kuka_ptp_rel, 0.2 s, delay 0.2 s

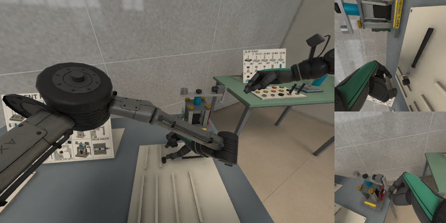R joints 79 37 -16 60 82 -86 10, 673 -275 1006, -13 69 -71, 98 19 1, 0, tips 8 47 122, 17 48 124, 6 45 63, -10 43 56, -22 42 50. L joints 118 -2 -116 94 72 -113 84, 471 43 836, -14 75 -64, -98 -17 1, 19, tips 15 -23 124, 15 -70 126, 7 -44 74, -10 -40 66, -22 -39 59. Torso joints 154. Base. Head 6 21. Camera 203 10 1209, 81 10 -57, 10 -99 -3

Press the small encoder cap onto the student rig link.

R: PTP_REL {A1 -0.21, A2 -0.07, A3 -0.04, A4 -0.14, A5 -0.03, A6 0.14, A7 -0.17}
R: GRIP(0.5)
L: PTP_REL {A1 -2.83, A2 0.52, A3 -0.09, A4 -0.09, A5 -2.41, A6 -0.40, A7 0.59}
L: GRIP(18.1)
SET_torso({t1 1.4})
